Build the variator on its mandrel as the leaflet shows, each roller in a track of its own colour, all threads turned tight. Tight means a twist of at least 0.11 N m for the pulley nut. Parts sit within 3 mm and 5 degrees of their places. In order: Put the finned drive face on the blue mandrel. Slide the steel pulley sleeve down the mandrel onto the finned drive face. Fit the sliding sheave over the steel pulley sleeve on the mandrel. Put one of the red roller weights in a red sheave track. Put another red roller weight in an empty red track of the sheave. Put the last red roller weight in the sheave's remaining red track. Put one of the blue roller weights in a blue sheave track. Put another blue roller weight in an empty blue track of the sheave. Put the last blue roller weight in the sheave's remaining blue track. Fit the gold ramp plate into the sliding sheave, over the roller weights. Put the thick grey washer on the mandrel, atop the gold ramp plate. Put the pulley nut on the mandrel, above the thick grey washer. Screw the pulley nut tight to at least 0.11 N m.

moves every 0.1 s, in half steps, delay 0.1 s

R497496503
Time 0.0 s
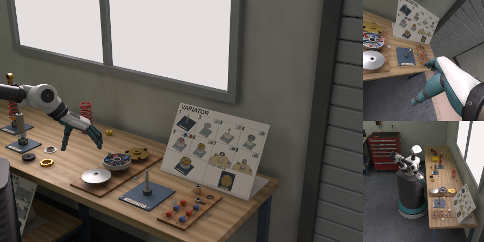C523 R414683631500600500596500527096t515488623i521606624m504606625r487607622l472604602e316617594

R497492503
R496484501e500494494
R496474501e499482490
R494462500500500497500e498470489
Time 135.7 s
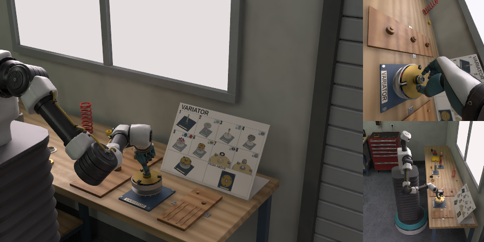C523 R465725664524596510460500592018t516524624i515570626m506543574r490540566l479539559e441660565

R502496499505420493500
R502496499503416497500
R504494499503410500500
R501494502501422502500
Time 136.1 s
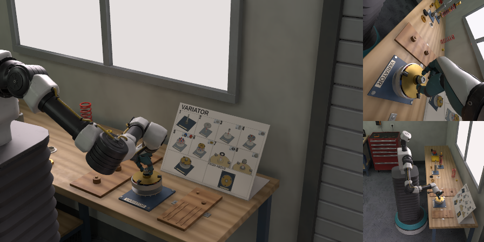C523 R466725664518595525418501557018t516524624i515570626m506543574r490540566l479539559e445661573

R498494501501454502500
hold
hold
hold
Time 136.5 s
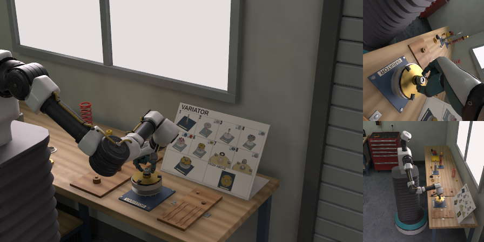C523 R466725664510595530405500532018t516524624i515570626m506543574r490540566l479539559e444665579

R498498501500500500500t500505500i500494500
R498498501500498500500
Ri500494500
R498498501500506500500t499504500i500493500
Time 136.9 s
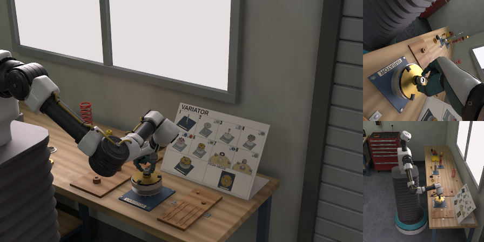C523 R466725664510595530405500531012t516528624i515565626m506543574r490540566l479539559e444666579

R497498503500536500500t499504500i500494500
R496498501497570500500t499501500i500497499
R494498502497588500500t501508497i502490496m500500499r500500499l500501499
R495498504497588503500t503516495i503482493m500500497r500500497l501500497
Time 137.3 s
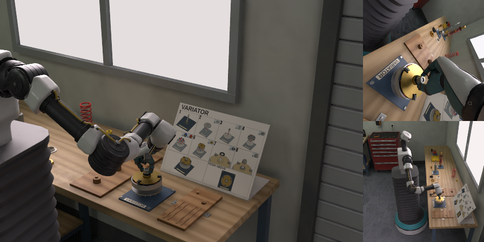C523 R465725664518595524418500558010t514529625i515564626m506543574r490540566l479539559e445659570

R495496507498582504500t503520493i504477491
R498496507497580508500m500500497r500500497l501500497
R498496507496584511500i504477491m500500497r500500497l501500497
R501494507496586514500t503519494m500500497
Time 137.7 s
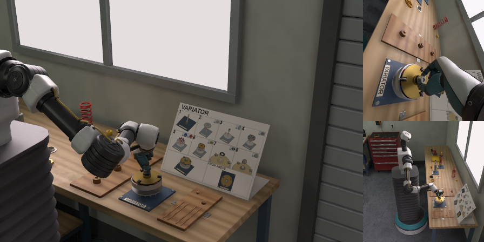C523 R465725665523597510462500592007t515531624i516562626m507543571r490540562l479539556e438663565

R502494506497592518500m500500497r500500497l500500498
R505496503501602526500m500500497r500501497l500500498
R506496500507612529500
R506496498514616531500m500500497r500501498l500501498
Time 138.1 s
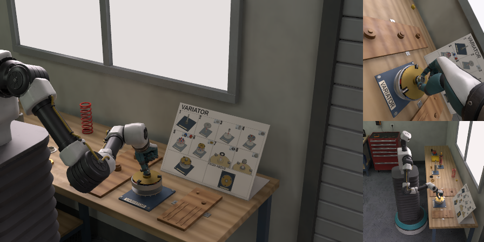C523 R466725665510599498525499597007t515531624i516563626m507544567r490540559l479539553e426677568

R505496496519618528500
R502496493525618523500
R501498492529620517500m500501498r499501499l500501499
R498498491528620510500
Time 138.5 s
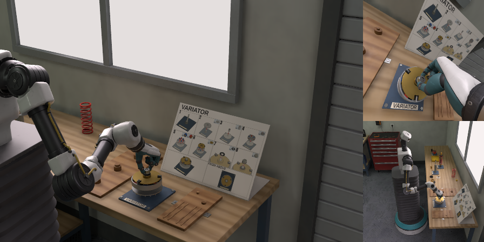C523 R466725665494599512587499550007t516531624i516562626m507544565r490541557l479540552e411688575

R493498492525622505500
R490498495518624500500m500501499r500501499l500501500
R490498498511602498500
R492496499503558497500
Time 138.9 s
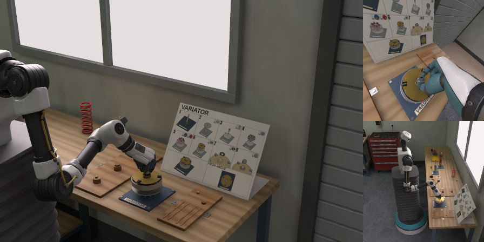C523 R466725664508596528595500470008t517531624i516562626m507545563r490542556l478541551e393698595

hold
R497496497500502500500
hold
R496496498
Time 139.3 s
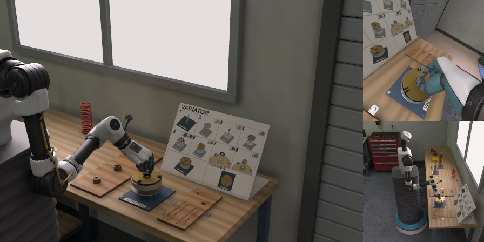C523 R466725664514595527589500455008t517531624i516562625m507545563r490542556l478542551e391699599

Rt500516495i502482494
Rt500506498i501493498
Rt500499500i500501500
Rt500497500i500503500
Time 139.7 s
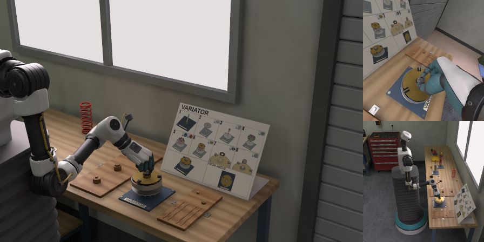C523 R466725665514595527589500455009t517530624i515563626m507545563r490542556l478542551e391699599

R499498498500492500500t500495500i500504500
R502498499496456501500t499493500i500506499m500500503r500498503l500500502
R506498500489414502500t499496500m500498507r500498506l500499503
R507496502482386500500i500503500m500499508r500500505
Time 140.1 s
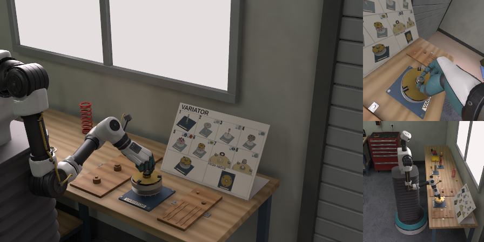C523 R465725664508596527596500471018t516525624i515569625m507545564r490541558l478542552e396697590

R505494506477378499500t499500500m499499508r500500503l501498505
R501494510472376492500r500500502l501499503
R498494513471378485500r500500502l500500503
R494496511473380478500i500499500r500500502l500500502
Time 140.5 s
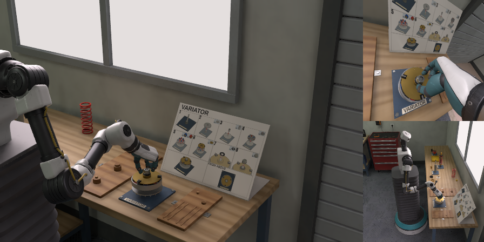C523 R466725664494599511587499550019t515524624i515571626m506544573r490541562l478540557e415686573

R492496509476380473500m500500501r500500502
R491496505484382469500r500500502
R491496502492388470500l501500501
R494498500498396473500r500499501
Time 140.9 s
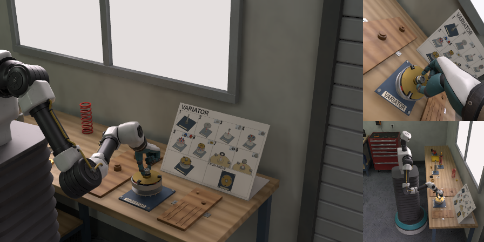C523 R465725665511599497525500597018t515524624i516570626m506543574r490541565l478540559e429674567

R496498498501406477500
R496498498503412482500l500499501
R499498498505416488500
R500498497505418490500
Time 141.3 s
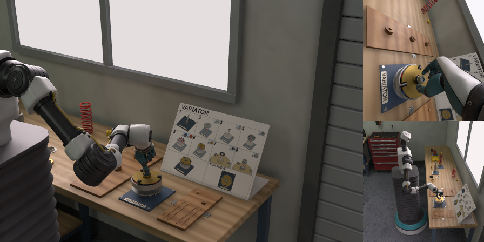C523 R465725664524597509463500593018t515524624i516570626m506543574r490540566l479539560e440660565

R502496499505420493500
R502496499505418496500
R503496500503412500500
R503496500501414502500
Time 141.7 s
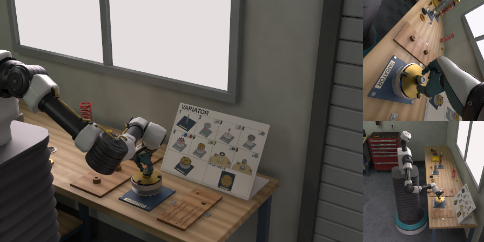C523 R466725664519595525420501560018t515524624i516570626m506543574r490540566l479539560e445661572

R498496501501442502500
R498496501500474500500
hold
hold
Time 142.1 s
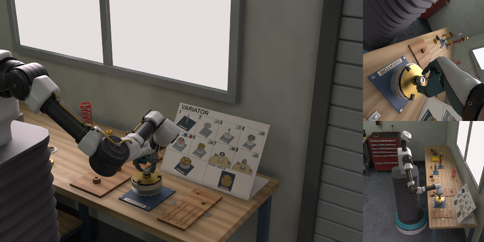C523 R466725665509595530404500529018t515524624i516570626m506543574r490540566l479539560e444666580

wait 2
R498498501
hold
R500498500
R500498500
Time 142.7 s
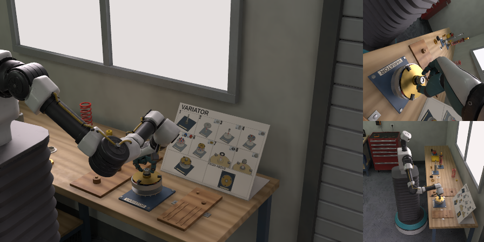C523 R466725664509595530404500530018t515524624i516570626m506543574r490540566l479539560e444666580

hold
hold
Rt500504500i500495500
hold
Rt500504500i500494500
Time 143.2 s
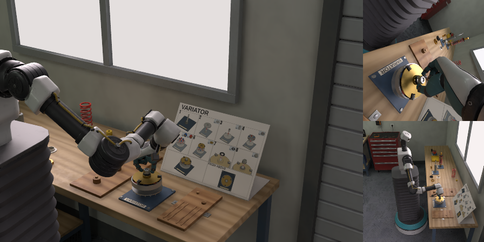C523 R466725664509595530404500530014t515527624i516567626m506543574r490540566l479539560e444666580

R498498501500506500500t500504500i500494500
R497498503500536500500i500494500
R496498501497570500500t500503500i500498499
R494498502497588500500t500501500i500494499
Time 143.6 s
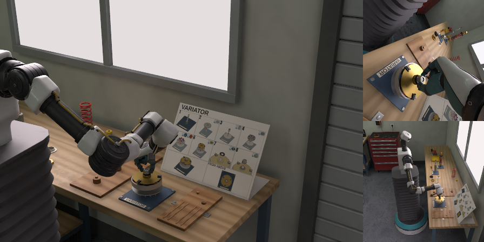C523 R466725664515595526414500550010t515529624i516564626m506543574r490540566l479539560e444662574

R495498504497586503500t501509498i502486496m500500498r500501498l500501498
R495496507498580504500t502517495i503478493m500500497r500500497l501500497
R498496507498580507500t503520493i504476491m500500497l501501497
R499496508498582510500t502521493i504475491m500500497r500500497l501501497
